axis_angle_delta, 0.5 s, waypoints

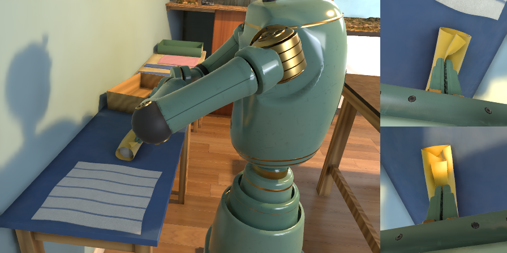R 448 -61 61, 51 -2 -86, -86 0 -51, 1. L 453 75 60, 50 0 -86, 86 -1 50, 2. Base. Camera 212 940 555, 8 -89 -44, -99 -12 6

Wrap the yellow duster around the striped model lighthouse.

right position: -1.7 0.0 -1.3; rotation: 0.10 -1.00 0.00 2.1; gripper: 1.1
left position: -1.7 0.1 -1.2; rotation: 0.05 -1.00 -0.02 2.5; gripper: 1.3
base: 0.0 0.0 0.0
